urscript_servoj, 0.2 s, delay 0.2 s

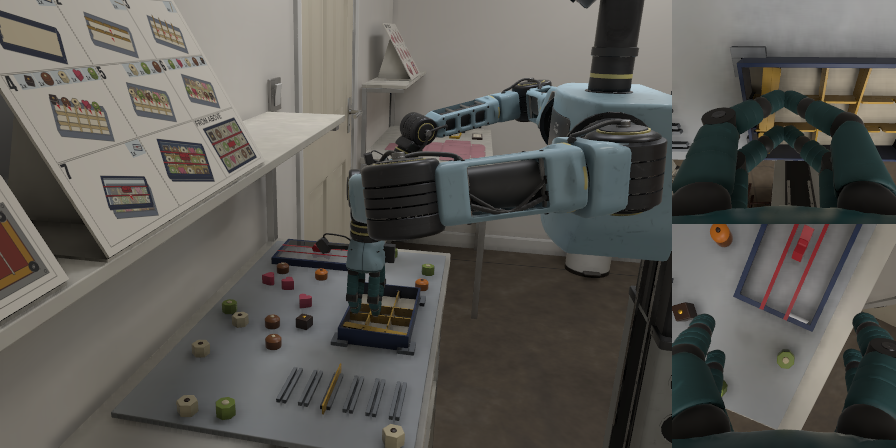R joints 105 86 -116 122 -101 56 -76, 462 -315 944, 38 18 -91, 42 -91 0, 112, tips 19 -66 131, 19 66 131, -19 66 131, -19 -66 131. L joints 86 28 -101 105 -97 78 -13, 417 59 886, -1 1 -100, -1 -100 -1, 0, tips 18 5 129, 19 -5 129, -19 -5 130, -19 5 130. Torso joints 712. Base. Camera 250 999 1364, 22 -92 -32, -97 -23 1
servoj([1.8365, 1.4978, -2.0272, 2.1296, -1.7599, 0.9708, -1.3308]) # right
rq_move(0) # right
set_thumb([0.019, -0.066, 0.131]) # right
set_index([0.019, 0.066, 0.131]) # right
set_middle([-0.019, 0.066, 0.131]) # right
set_ring([-0.019, -0.066, 0.131]) # right
servoj([1.4931, 0.4946, -1.7708, 1.8244, -1.6957, 1.3680, -0.2265]) # left
rq_move(255) # left
set_thumb([0.018, 0.005, 0.129]) # left
set_index([0.019, -0.005, 0.129]) # left
set_middle([-0.019, -0.005, 0.130]) # left
set_ring([-0.019, 0.005, 0.130]) # left
set_torso([0.712])
set_base([0.000, 0.000, 0.0000])

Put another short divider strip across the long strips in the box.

servoj([1.8363, 1.4984, -2.0273, 2.1287, -1.7587, 0.9700, -1.3325]) # right
servoj([1.5036, 0.4542, -1.7881, 1.8076, -1.7079, 1.4029, -0.2124]) # left
set_thumb([0.018, -0.001, 0.125]) # left
set_index([0.019, 0.006, 0.123]) # left
set_middle([-0.019, 0.007, 0.123]) # left
set_ring([-0.019, -0.007, 0.123]) # left
set_base([0.000, 0.000, 0.0001])
